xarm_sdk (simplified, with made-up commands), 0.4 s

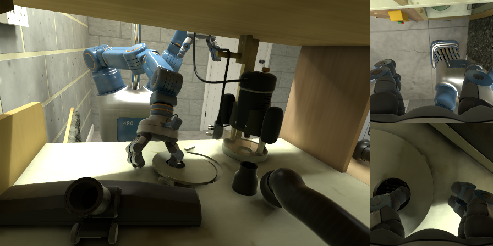R 733 7 41, 51 -18 -84, 16 -94 30, 67, tips 0 -48 113, 15 42 114, -15 42 114. L 395 210 303, 0 0 -100, 0 -100 0, 115, tips 0 72 116, 15 -71 117, -15 -71 117. Camera 1201 -71 306, -91 28 -31, 27 96 9
right.set_servo_cartesian([732.5, 7.0, 41.4, 160.5, -26.9, 18.9])
right.set_gripper_position(499)
right.move_thumb(0.0, -47.7, 112.9)
right.move_index(15.3, 42.1, 114.3)
right.move_middle(-15.3, 42.1, 114.3)
left.set_servo_cartesian([395.3, 210.1, 303.0, 180.0, 0.0, 0.0])
left.set_gripper_position(850)
left.move_thumb(0.0, 72.0, 115.6)
left.move_index(15.2, -70.7, 117.3)
left.move_middle(-15.2, -70.7, 117.3)

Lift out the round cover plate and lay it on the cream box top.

right.set_servo_cartesian([727.7, 13.6, 39.7, 164.5, -25.1, 16.4])
right.set_gripper_position(387)
right.move_thumb(0.0, -37.8, 109.5)
right.move_index(15.3, 35.9, 110.5)
right.move_middle(-15.3, 35.8, 110.5)
left.set_servo_cartesian([395.5, 210.0, 303.0, 180.0, 0.0, 0.0])
